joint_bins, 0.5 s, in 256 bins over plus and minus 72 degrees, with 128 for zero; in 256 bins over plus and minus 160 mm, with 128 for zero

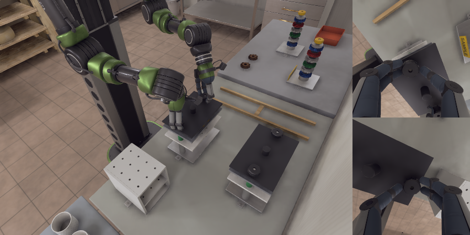R joints -6 11 87 39 -111 76, 496 -115 207, 0 0 -100, 49 -87 0, 36, tips 0 -27 145, 12 26 146, -12 26 146. L joints -20 -1 100 9 -60 166, 496 52 205, 1 0 -100, 84 -54 1, 36, tips 0 27 145, 12 -26 146, -12 -26 146. Torso joints 825. Base. Camera 870 -501 800, -48 48 -73, 77 63 -9

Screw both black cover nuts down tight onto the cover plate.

128 128 128 128 129 129 51 128 133 128 128 124 128 128 123 128 128 129 127 129 127 126 30 128 122 129 128 133 128 128 132 129 128 128 128 128
